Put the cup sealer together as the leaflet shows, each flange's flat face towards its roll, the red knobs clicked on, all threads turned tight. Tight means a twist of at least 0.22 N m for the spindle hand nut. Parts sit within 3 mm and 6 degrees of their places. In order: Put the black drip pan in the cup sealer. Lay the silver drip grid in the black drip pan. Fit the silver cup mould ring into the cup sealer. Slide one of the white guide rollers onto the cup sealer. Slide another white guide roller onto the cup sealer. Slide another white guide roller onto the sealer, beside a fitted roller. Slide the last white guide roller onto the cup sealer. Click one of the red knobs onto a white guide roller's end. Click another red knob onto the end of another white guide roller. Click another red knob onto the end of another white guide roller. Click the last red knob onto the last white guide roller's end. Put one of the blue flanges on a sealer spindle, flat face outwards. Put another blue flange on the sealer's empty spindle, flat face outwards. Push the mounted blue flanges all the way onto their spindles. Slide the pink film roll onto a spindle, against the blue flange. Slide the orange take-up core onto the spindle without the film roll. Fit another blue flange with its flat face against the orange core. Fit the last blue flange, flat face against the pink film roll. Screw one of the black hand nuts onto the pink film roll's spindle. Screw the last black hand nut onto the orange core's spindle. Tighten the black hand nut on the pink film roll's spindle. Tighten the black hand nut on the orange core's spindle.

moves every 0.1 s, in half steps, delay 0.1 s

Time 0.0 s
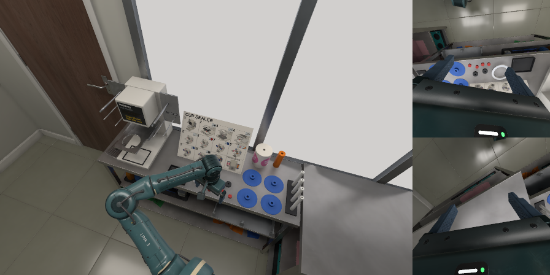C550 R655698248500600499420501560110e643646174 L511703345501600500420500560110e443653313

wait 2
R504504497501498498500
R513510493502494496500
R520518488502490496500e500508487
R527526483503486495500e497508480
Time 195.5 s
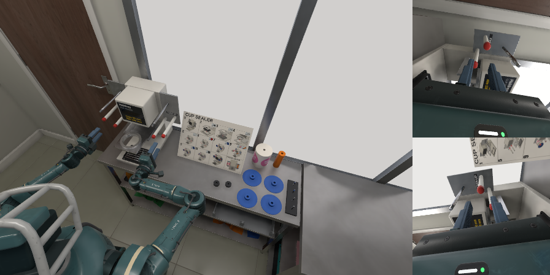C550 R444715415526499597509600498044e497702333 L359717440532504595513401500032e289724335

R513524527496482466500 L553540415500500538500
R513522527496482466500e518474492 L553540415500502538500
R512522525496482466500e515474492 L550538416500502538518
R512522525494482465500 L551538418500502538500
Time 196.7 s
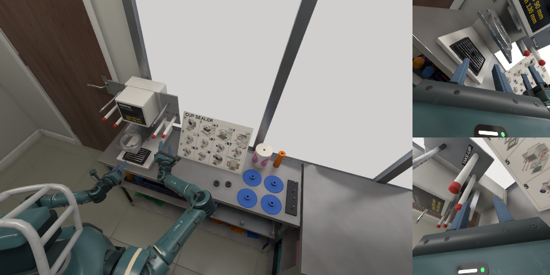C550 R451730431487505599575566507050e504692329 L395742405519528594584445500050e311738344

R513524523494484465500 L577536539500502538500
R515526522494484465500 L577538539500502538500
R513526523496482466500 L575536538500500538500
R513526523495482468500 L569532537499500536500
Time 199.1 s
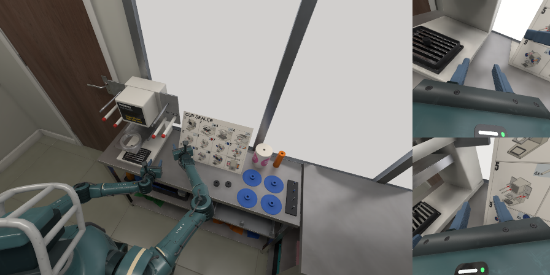C550 R470746443469535588594501533050e506700327 L437758422506535593600500494050e360735358

R501500498 B512478440
B514475432
B515473426
B516472423
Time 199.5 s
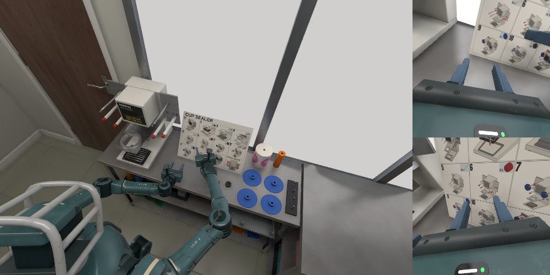C550 R515746428487535593599501513050e530700304 L478758414524535590597500474050e394735368

B516471421
B516471421
B515473425
B514474429
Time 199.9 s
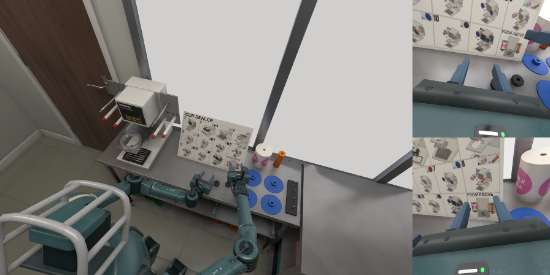C550 R557747404506535593600502493050e544700284 L518758398542535584589500455050e422735370

B513477435
B511480444
B510483453
B507487465
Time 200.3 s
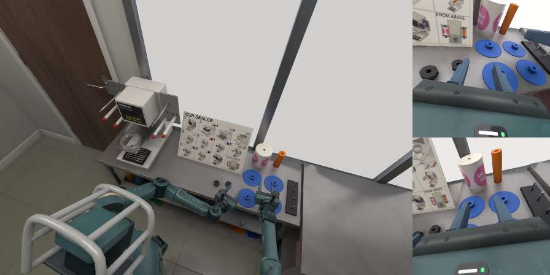C550 R592747373524535590597502474050e555700258 L552758375557535574579500439050e452735366

B505492477
B502497489
hold
hold
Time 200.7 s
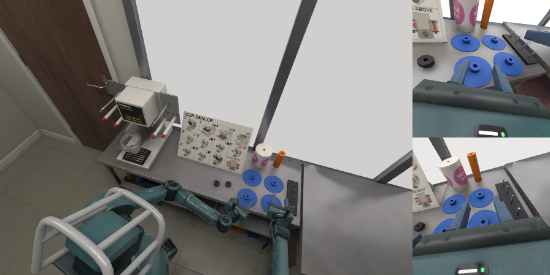C550 R603747360531535588594502467050e558700247 L564758364563535569574500433050e464735363

hold
hold
hold
hold
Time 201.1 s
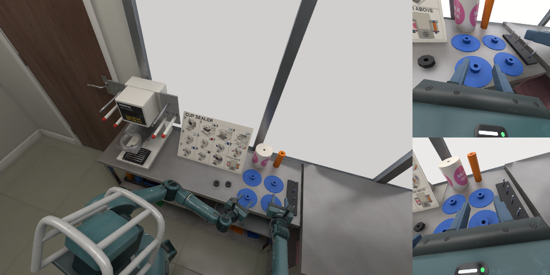C550 R603747360531535588594501467050e558700247 L563758364563535569574500433050e464735363

hold
hold
hold
hold
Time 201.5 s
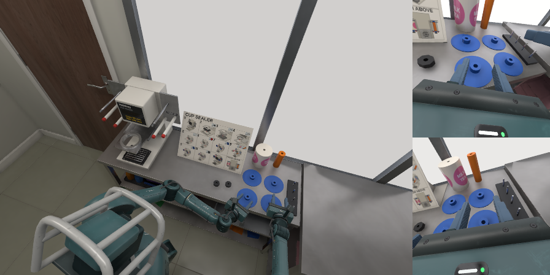C550 R603746360531535588594501467050e558700247 L563758364563535569574500433050e464735363

hold
hold
hold
hold
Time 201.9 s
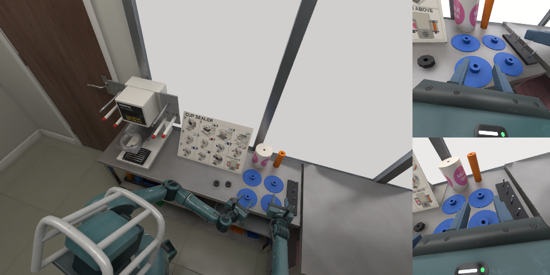C550 R603746360531535588594501467050e558700247 L563758364563535569574500433050e464735363

hold
hold
hold
hold
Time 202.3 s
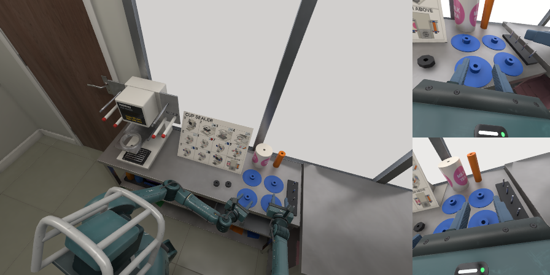C550 R603746360531535588594501467050e558700247 L563758364563535569574500433050e464735363

hold
hold
hold
hold
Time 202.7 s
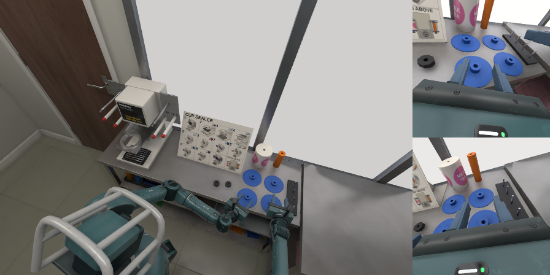C550 R603746360531535588594501467050e558700247 L563758364563535569574500433050e464735363

hold
hold
hold
hold
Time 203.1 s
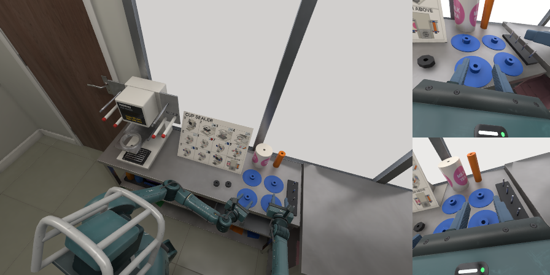C550 R603746360531535588594501467050e558700247 L563758364563535569574500433050e464735363

hold
hold
hold
hold
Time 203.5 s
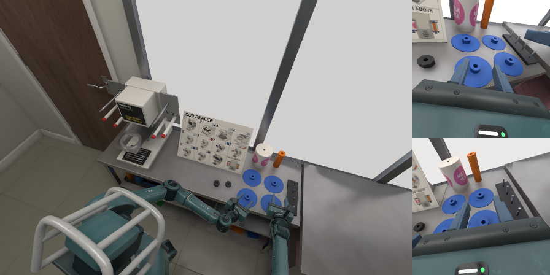C550 R603746360531535588594501467050e558700247 L563758364563535569574500433050e464735363

hold
hold
hold
hold
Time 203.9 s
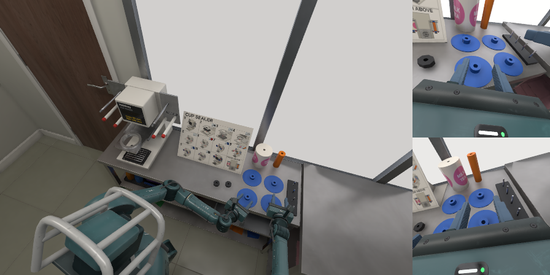C550 R603746360531535588594501467050e558700247 L563758364563535569574500433050e464735363

hold
hold
hold
hold
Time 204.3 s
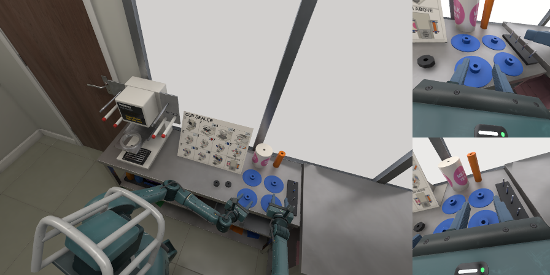C550 R603746360531535588594501467050e558700247 L563758364563535569574500433050e464735363

hold
hold
hold
hold
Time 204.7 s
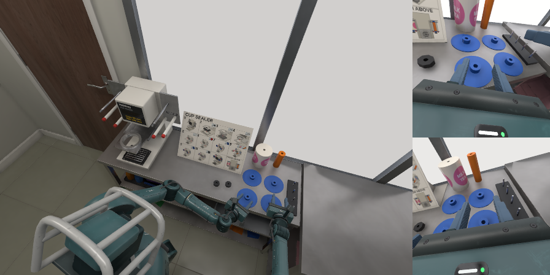C550 R603746360531535588594501467050e558700247 L563758364563535569574500433050e464735363

hold
hold
hold
R496520507 L513500523
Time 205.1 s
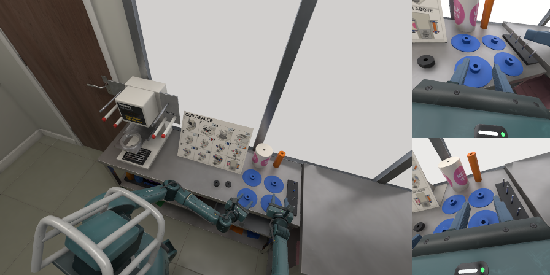C550 R603746360531535588594501467050e558700247 L563758364563535569574500433050e464735363

R491540513500498500500 L525500543500498500500
R488558518 L526500548
R491558518500498500500 L520502534500498500500
R493540510 L510500519
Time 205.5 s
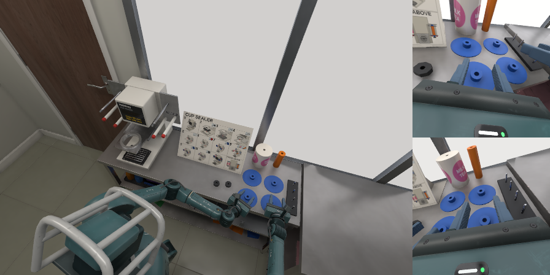C550 R601754362530535589595501468050e555711249 L567758371562535570575500434050e465733363

R498516504
R502500501501500498500
R499500502
hold
